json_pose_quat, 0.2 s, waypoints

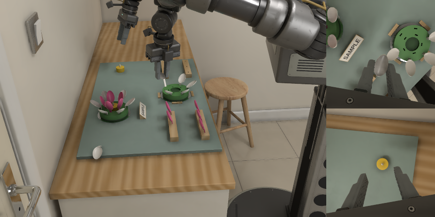R 730 -259 160, 29 17 -94, 52 -85 0, 49. L 502 38 143, 9 -10 -99, -80 -60 -1, 23. Base. Camera 299 1152 679, 15 -84 -51, -99 -16 -3
{"right": {"position": [0.730, -0.259, 0.160], "rotation": [0.045, -0.948, -0.268, -0.166], "gripper": 0.049}, "left": {"position": [0.502, 0.038, 0.143], "rotation": [0.027, 0.892, -0.446, 0.063], "gripper": 0.023}, "base": [0.000, 0.000, 0.000]}

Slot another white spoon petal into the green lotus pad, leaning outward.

{"right": {"position": [0.731, -0.259, 0.160]}, "left": {"position": [0.502, -0.033, 0.141], "rotation": [0.074, 0.892, -0.416, 0.159], "gripper": 0.020}}
